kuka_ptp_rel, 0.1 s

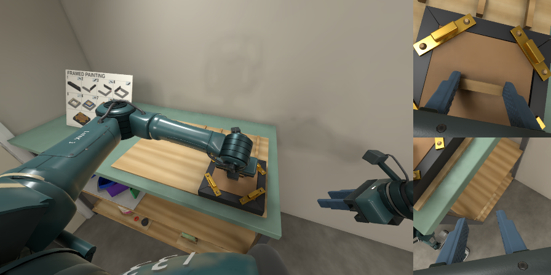R joints 51 73 -54 129 -102 63 5, 414 -217 87, 36 40 -85, 73 -68 -1, 40. L joints 84 25 -95 116 -126 86 93, 450 41 60, 48 -2 -88, -1 -100 2, 59. Torso joints 382. Base. Camera 111 29 462, 74 26 -62, 33 -94 0

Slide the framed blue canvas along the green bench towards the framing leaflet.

R: PTP_REL {A1 -0.01, A2 0.06, A3 0.01, A4 0.07, A5 0.00, A6 -0.03, A7 0.03}
L: PTP_REL {A1 0.48, A2 1.60, A3 0.45, A4 1.42, A5 0.59, A6 0.25, A7 -0.42}
L: GRIP(39.6)
